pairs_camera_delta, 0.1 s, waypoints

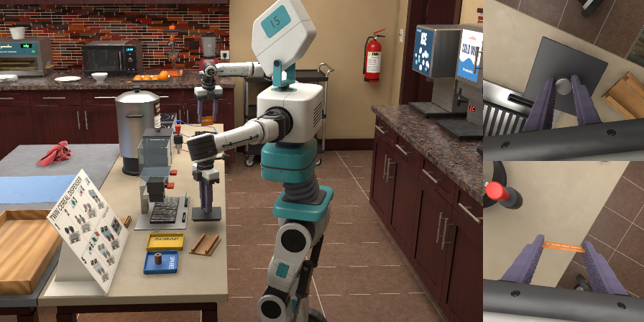R -169 -205 2622, -8 87 49, 92 -13 38, 63. L -136 181 2067, 0 94 33, 55 27 -79, 26. Base. Camera 1713, 0 -95 -32

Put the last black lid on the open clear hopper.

R: position x=+0 y=+0 z=-1 rotation rx=+0.0 ry=+0.4 rz=+0.4 grip=-6 | L: position x=-9 y=-127 z=-41 rotation rx=-0.3 ry=+0.4 rz=+0.3 grip=-26 | base forward=+0 left=+0 turn_left=+0.0
